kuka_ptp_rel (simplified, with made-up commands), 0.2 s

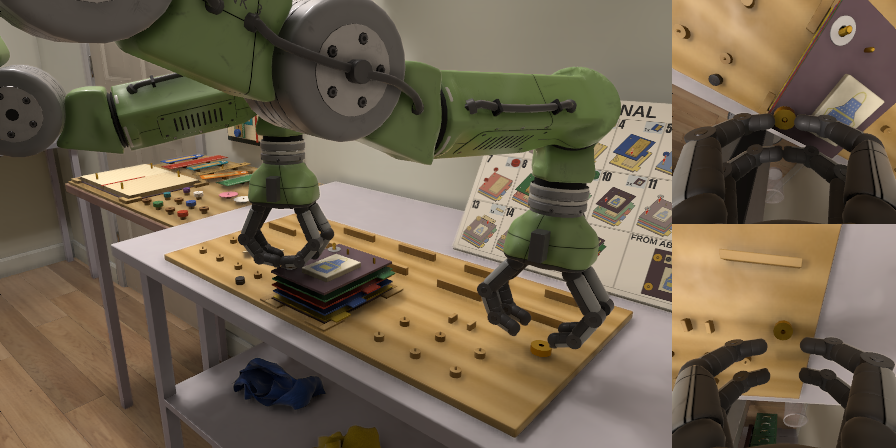R joints 12 -17 70 32 143 110 -145, 458 -283 844, -9 -1 -100, 13 -99 0, 32, tips 18 -24 131, 18 24 131, -18 24 130, -18 -23 131. L joints -26 -29 53 76 49 -128 -166, 356 45 868, -7 -4 -100, 52 -85 0, 18, tips 19 17 130, 18 -17 131, -18 -8 128, -18 6 127. Torso joints 804. Base. Camera -100 -529 1183, 66 68 -33, 71 -70 -2

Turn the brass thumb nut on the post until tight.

R: PTP_REL {A1 0.00, A2 -0.11, A3 0.08, A4 0.07, A5 -0.01, A6 0.01, A7 0.00}
R: GRIP(32.1)
L: PTP_REL {A1 0.12, A2 -1.43, A3 1.72, A4 -0.67, A5 -1.81, A6 3.76, A7 15.68}
L: GRIP(23.9)
L: SET_thumb({thumb_x 0.0, thumb_y 1.1, thumb_z -0.1})
L: SET_index({index_x 0.0, index_y -2.2, index_z 0.0})
L: SET_middle({middle_x 0.0, middle_y -1.8, middle_z 0.4})
L: SET_ring({ring_x 0.0, ring_y 1.8, ring_z 0.4})
